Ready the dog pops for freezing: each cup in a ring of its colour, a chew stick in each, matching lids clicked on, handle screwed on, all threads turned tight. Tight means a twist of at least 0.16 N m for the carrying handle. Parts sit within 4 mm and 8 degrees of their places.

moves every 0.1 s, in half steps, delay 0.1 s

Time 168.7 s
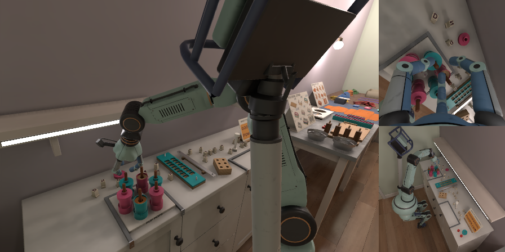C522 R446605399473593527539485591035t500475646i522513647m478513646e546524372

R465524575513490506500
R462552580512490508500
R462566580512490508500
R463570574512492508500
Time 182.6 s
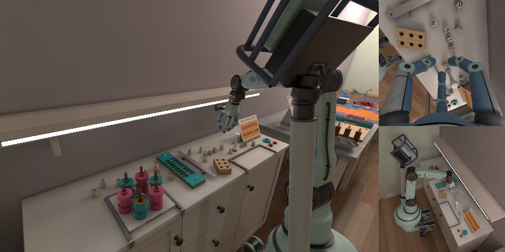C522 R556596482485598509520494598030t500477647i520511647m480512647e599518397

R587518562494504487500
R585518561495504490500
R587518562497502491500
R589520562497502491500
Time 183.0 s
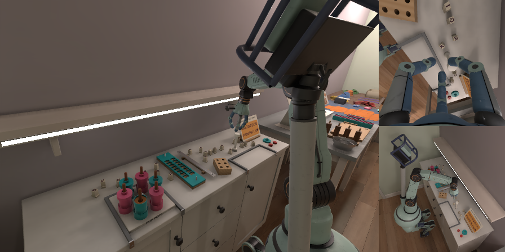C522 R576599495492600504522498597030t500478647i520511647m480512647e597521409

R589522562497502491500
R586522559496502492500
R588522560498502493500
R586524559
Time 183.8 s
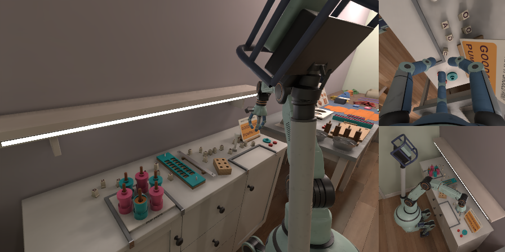C522 R614609522500600500524501597030t500478647i520511647m480512647e605533436

R586534559
R582536558
R579538555
R571544548
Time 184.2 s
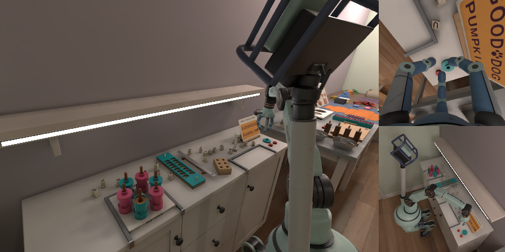C522 R633616535500600499524501597030t500478647i520511647m480512647e614545450

R557546539
R536538526
R515528511
R505514504
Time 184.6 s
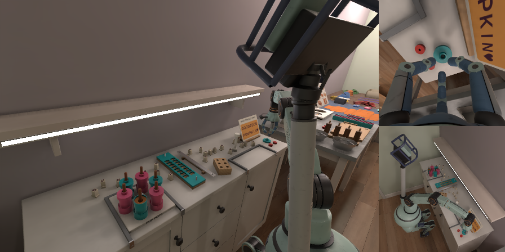C522 R645625543500600500524501597030t500478647i520511647m480512647e622557460

hold
R500500500
hold
hold
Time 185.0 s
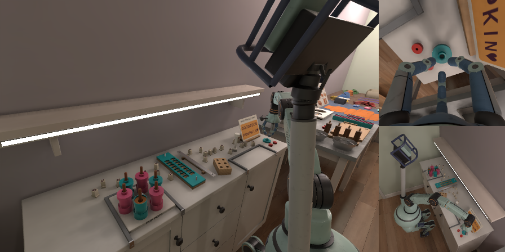C522 R646627544500600500524500597030t500478647i520511647m480512647e623558460

hold
hold
R496514499
R492528498
R492534499
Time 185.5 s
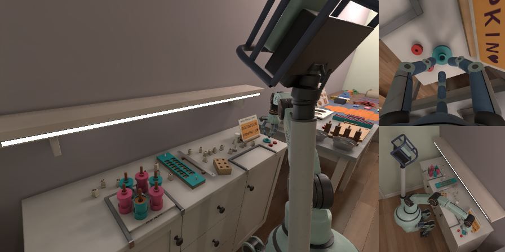C522 R646629543500600500524500597030t500478647i520511647m480512647e622558460

R494534500
R497526501
R500518500
R500508500
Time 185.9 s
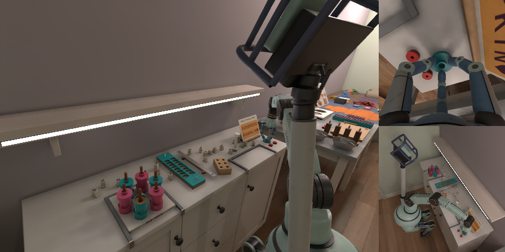C522 R645636543500600500524500597030t500478647i520511647m480512647e622558461

R500504500
Rt500499500
hold
Rt500505500i496498500m505497500
R500506500
Ri495498500
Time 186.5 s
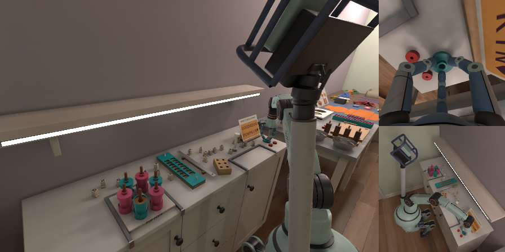C522 R645636543500600500524500597025t500480647i518510647m482510647e621559461

Rt500505500i495498500m505497500
Rt500504500i500501500m500501500
Rt500505500
R500506500t500502499i495497498m505497498
R500496500t500504497i490493495m510493495
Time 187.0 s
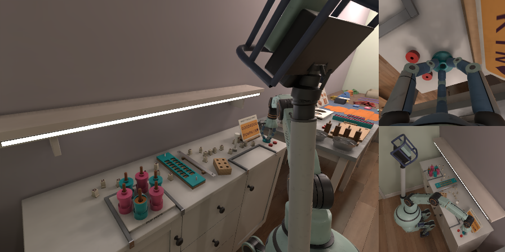C522 R645636543500600500524500597019t500485647i516510647m484510647e621558461

R502484501t500506496i486491493m513490493
R502466501t500508496i488493494m512493494
R497456497
R484444484m511496494
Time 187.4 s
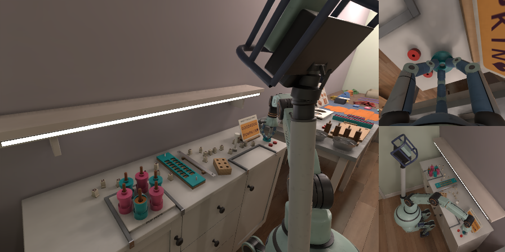C522 R645632543500600500524500597016t500485646i515508646m486507646e622558460

R467434471
R446436451
R432444438
R426454430
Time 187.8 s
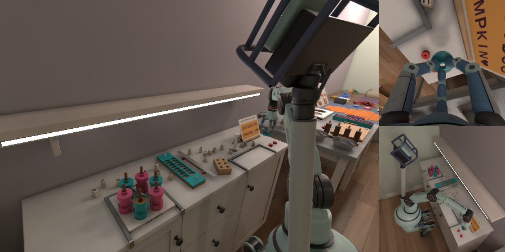C522 R638620537500600501524499597016t500485646i515508646m486507646e617547453

R426464430
R424468429
R422472429
R421474426
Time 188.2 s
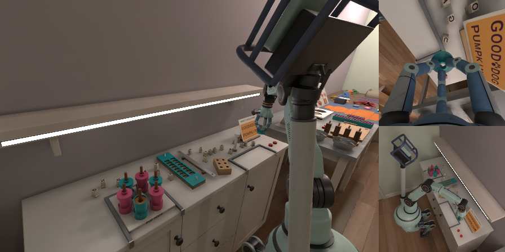C522 R621611522500600501524499597016t500485646i515508646m486507646e607533436

R419476425
R420476424
R421480426
R419480425
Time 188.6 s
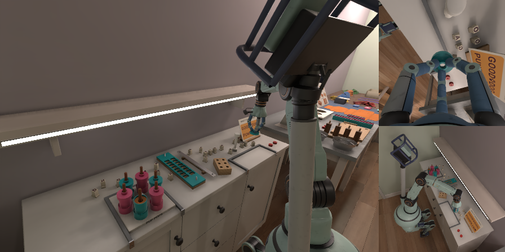C522 R604605505501600501524499597016t500485646i515508646m486507646e600524420

R420482428i488495494m510495495
R420484428
R419484425
R421484426
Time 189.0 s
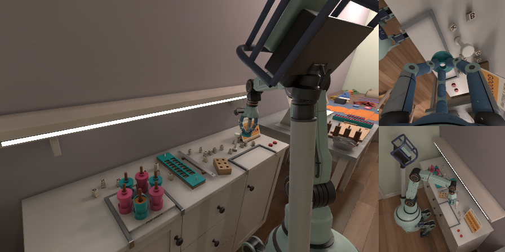C522 R586601489501600501524499597016t500485646i515508646m486507646e598519404

R419486425
R419488425499500504500
R417488425
R417488425
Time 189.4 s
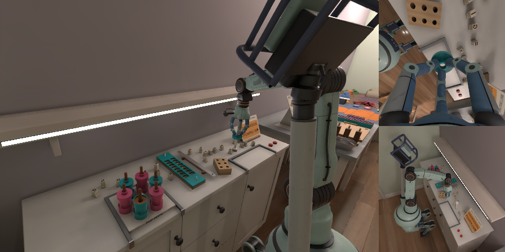C522 R569598472501600501524499597016t500485646i515508646m486507646e601517393

R417488425497500501500
R417490425
R417492425
R417492425
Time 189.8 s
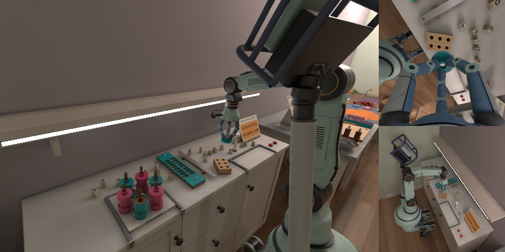C522 R551596456501600501524499597016t500485646i515508646m486507646e606516390

R418492427
R418494427i487495494m510496496
R415494424
R415494424
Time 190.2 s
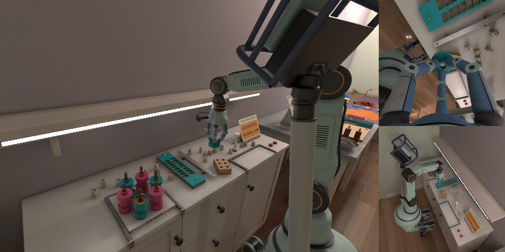C522 R533594439501600501524499597016t500485646i515508646m486508646e606516394

R415496424
R415498424
R415500424
R415500424497500501500
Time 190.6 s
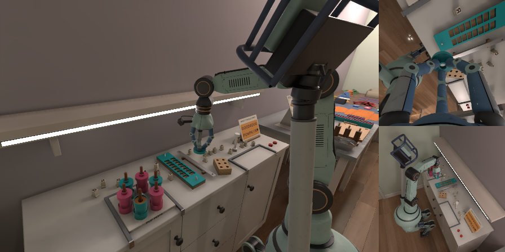C522 R515593422501600501524499597016t500486646i515509646m486508646e598518398

R417500425
R417502425
R415504424
R415506424i488494494m512496495
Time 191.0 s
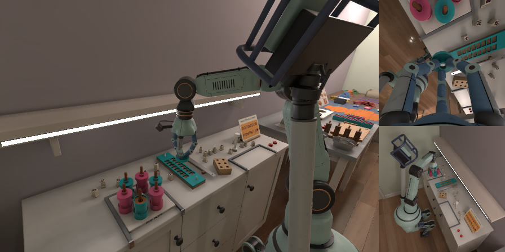C522 R498593406501600501524499597016t500486646i515509646m486508646e584522399

R419508425
R419512425
R420516428
R429522435
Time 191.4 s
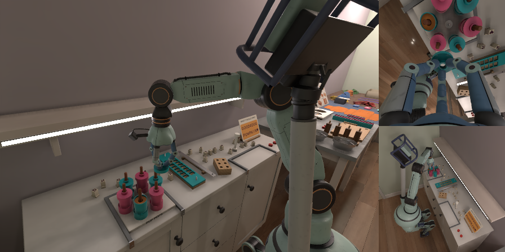C522 R479595389501600501524499597016t500486646i515509646m486508647e566529394

R440528445
R460528462
R481524481
R494512494
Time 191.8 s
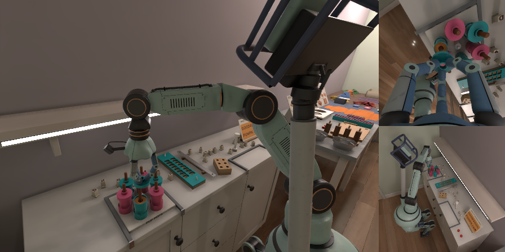C522 R466601377501600501524499597016t500486646i515509646m486508647e552537388

R498506499
hold
hold
hold
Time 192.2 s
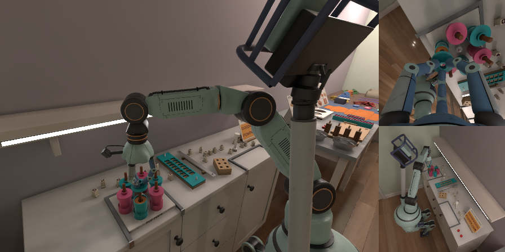C522 R465602376500600500524500597016t500486646i515509646m486508647e552538388

hold
hold
R501512498501500498500
R501524498
R501528498501500498500
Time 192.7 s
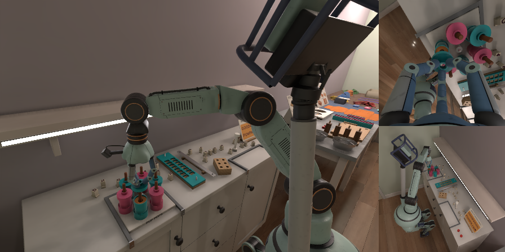C522 R466603376501600500524499597016t500486646i515509646m486508647e551538388

R500530500
R500540500
R500548500
R500542500
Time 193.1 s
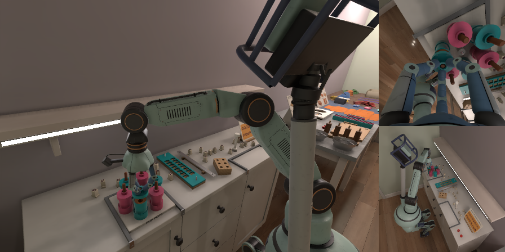C522 R466611376501600501524499597016t500486646i515509646m486508647e550539388

R500532500
R500524500
R500522500
R500526500
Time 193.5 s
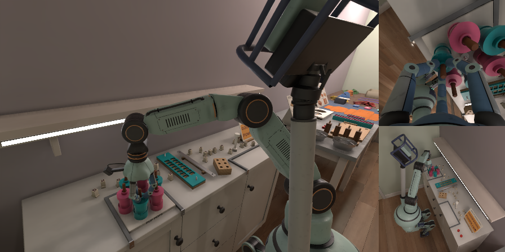C522 R466618376501600501524499597016t500486646i515509646m486508646e550540388

R500530500i488493494m511494494
R500530500
R500528500
R500518500
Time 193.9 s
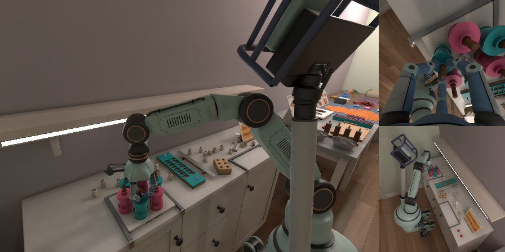C522 R466618376500600501524499597016t500486645i515509646m486508645e550540388

R500506500
R500494500
R500486500
R500484500
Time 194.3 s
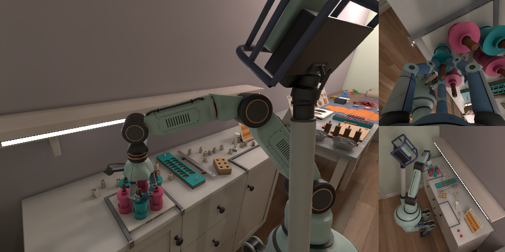C522 R466617376501600501524499597016t500486646i516508646m486508646e550540388

hold
hold
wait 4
R500506500
R500512500
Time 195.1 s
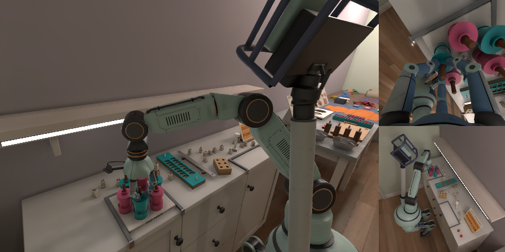C522 R466616376501600501524499597016t500485646i516508646m486508646e550539388

R500510500
hold
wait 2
R500498500t500504499i494497498m505497498
R500494500t500501500i499500500m501500500
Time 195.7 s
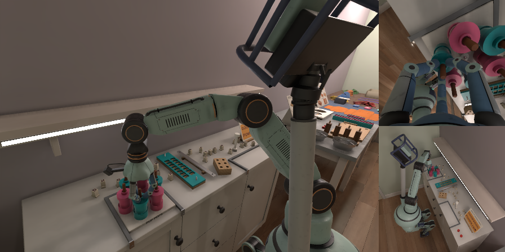C522 R466618376501600501524499597016t500485646i516508646m486508646e550540388

R500484500t500498500i502501500m498501500
R500472500t500496499i503502499m497502499
R502454501t500488499i509505499m491505499
R505440504500498500500t500487500m490506500
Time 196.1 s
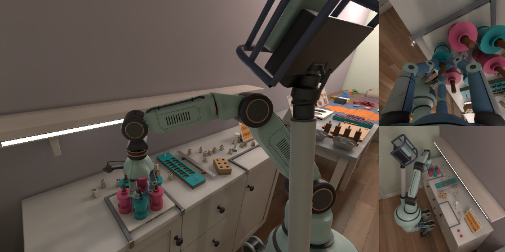C522 R466614376501600501524499597020t500483646i517509646m485509646e550539388

R522436524500488500500i506504501m492505501
R540438546500478500500
R557452565501470498500
R565466573501464498500
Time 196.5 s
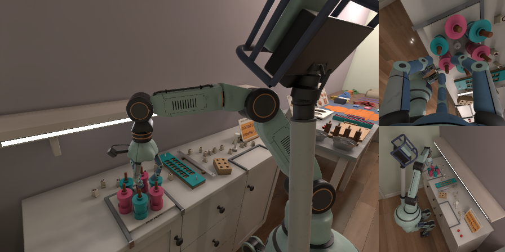C522 R470601381501600501515499599042t500471646i525514647m475514646e556535390

R568476577500462500500
R566480574500464500500
R565484573501464498500
R566486576501462498500
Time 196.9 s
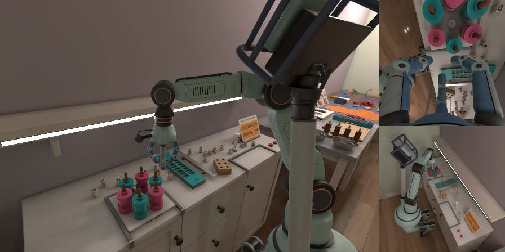C522 R485595397501600501487500599042t500471646i525514647m475515646e571526397

R568488577501462498500
R568490577501462498500
R566492576500464500500
R566494576500462500500
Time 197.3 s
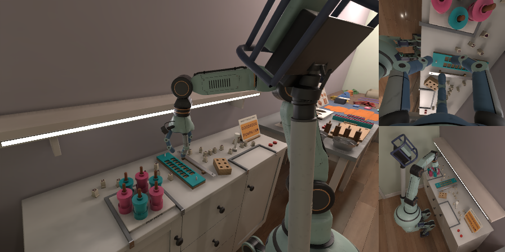C522 R499592414501600500460500592042t500471646i525514647m475515646e584521400

R565494573503462499500
R566496576503462499500
R566496576501464498500
R568498577501462498500
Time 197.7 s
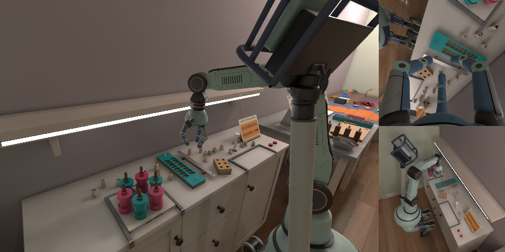C522 R514591430500600500436500577042t500471646i525514647m475515646e595519400

R565498573503462499500
R566500576503462499500
R568500577501462498500
R564502575501464498500
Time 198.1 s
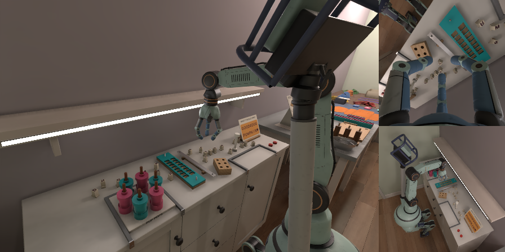C522 R529591447500600500417500555042t500471646i525514647m475515646e600518398

R564504575503464499500
R566504576503462499500
R568506577501462498500
R564508575501462498500
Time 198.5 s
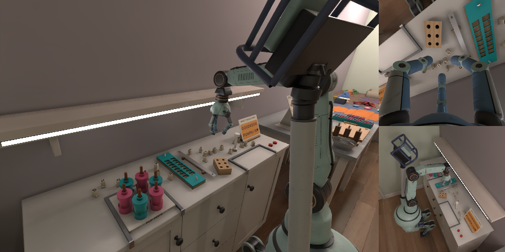C522 R543591464500600500404500530042t500471646i525514647m475515646e599518398

R566508576503462499500
R566510576503462499500
R567512578503462499500
R567516578501462498500
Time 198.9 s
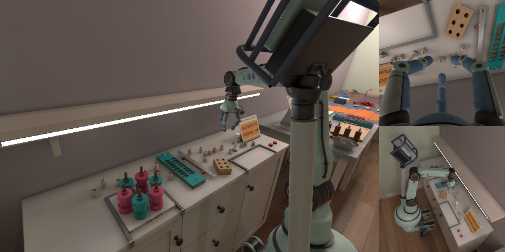C522 R558593480500600500400500502042t500471646i525514647m475515646e597519403

R566520576501462498500
R564526575503464499500
R558532569503466499500
R549536558501472498500
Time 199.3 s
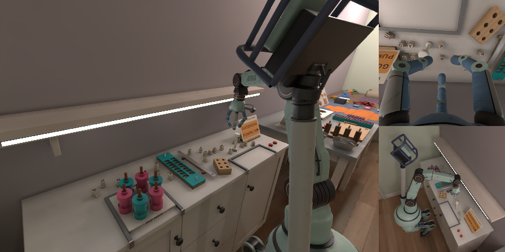C522 R573597497499600499404499474042t500471646i525514647m475515646e595523414

R531534535501482498500
R515528518503492499500
R504514506
hold
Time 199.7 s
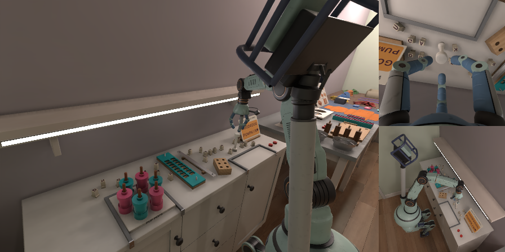C522 R580604506500600500408500460042t500471646i525514647m475515646e595526421

R498500499500500500500
hold
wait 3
R499522497
R497540497
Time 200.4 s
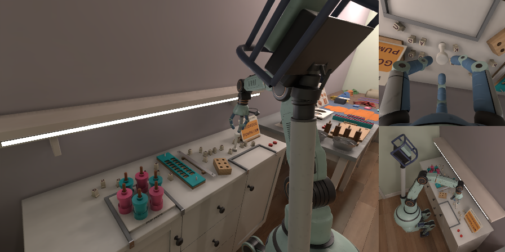C522 R580605506500600500408500460042t500471646i525514647m475515646e595526421

R499540497
R501530498
R500516500
hold
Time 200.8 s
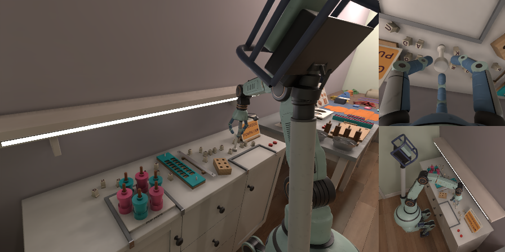C522 R580612505500600500408500460042t500471646i525514647m475515646e595526422

hold
hold
R500502500t500504500i495497499m504498500
hold
Rt500504500i495498500m504498500
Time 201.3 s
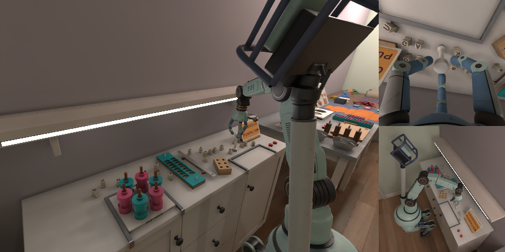C522 R580613505500600500408500460039t500472646i523513647m476514646e595527423

Rt500504500i496498500m504497500
Rt500504500i496498500m504498500
Rt500504500i496498500m504498500
Rt500504500i496498500m504497500
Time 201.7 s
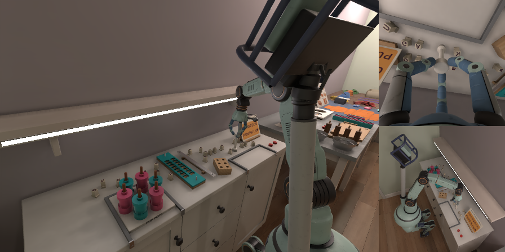C522 R580613505500600500408500460029t500477646i519511646m481511647e595527423

Rt500502499i497498498m504497498
Rt500508496i490494494m511493494
R500500500t500513494i483490490m518490490
R500492500t500515493i482490490m518490490
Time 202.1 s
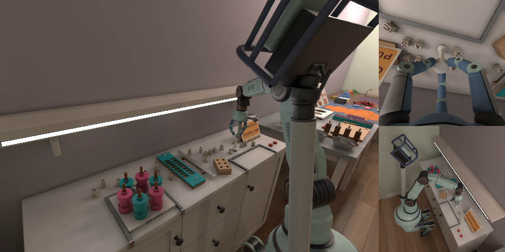C522 R580613505500600500408500460026t500478646i517510646m482510646e595527423

R500482500t500514494
R501470498
R497458497m517489490
R484444484500498500500
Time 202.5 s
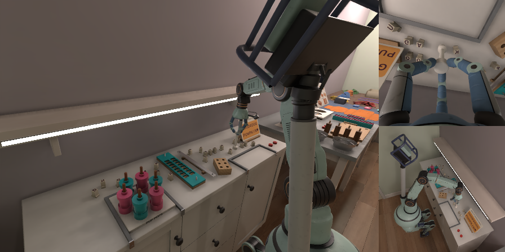C522 R580608505500600500408500460025t500479646i517510646m483510646e595526422

R467434471500496500500
R452434453500496500500
R439440440500494500500
R431444434499492502500
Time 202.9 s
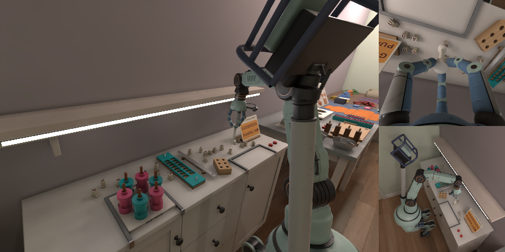C522 R571595497500600500410500457025t500479646i517510646m483510646e595523415

R431452434497494501500
R430456431498494499500
R428458430500492500500
R424458429499492502500
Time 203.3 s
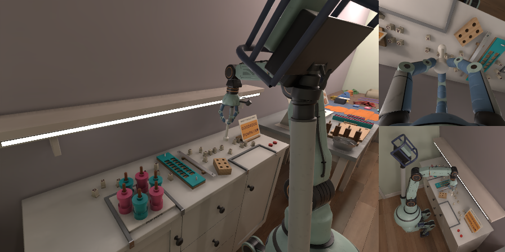C522 R556584482501600500412501453025t500479646i517510646m483510646e596520406

R426462430497494501500
R425466427497492501500
R425468427497492501500
R423470427499492502500
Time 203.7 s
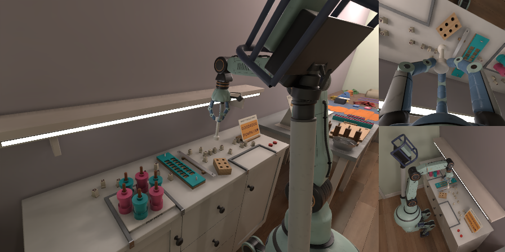C522 R540576467501600500415501448025t500479646i517510646m483510646e597519401

R423472427499492502500
R425476427497494501500
R424478429497494501500
R421480426497492501500
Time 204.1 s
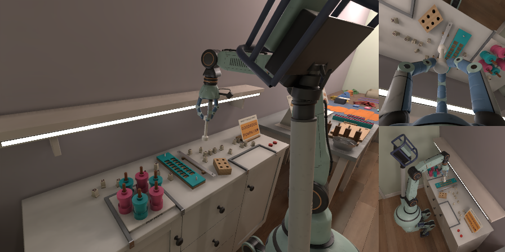C522 R523570451501600501418501443025t500479646i517510646m483510646e595519401

R421482426497492501500
R420486424497492501500
R421490426499492502500
R422494424499492502500
